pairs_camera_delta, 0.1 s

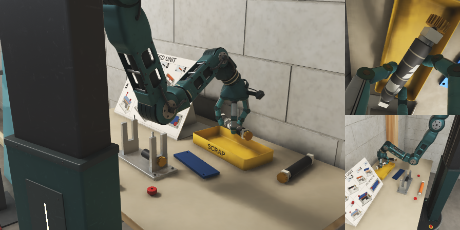R 206 31 1286, 3 93 36, -93 16 -33, 57, tips 0 -19 155, 40 23 153, -39 23 153. Base. Camera 552, 0 -94 -33

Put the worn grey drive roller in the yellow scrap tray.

position x=+0 y=+13 z=+5 grip=-15 thumb thumb_x=+0 thumb_y=+11 thumb_z=-4 index index_x=-6 index_y=-3 index_z=-1 middle middle_x=+5 middle_y=-3 middle_z=-1
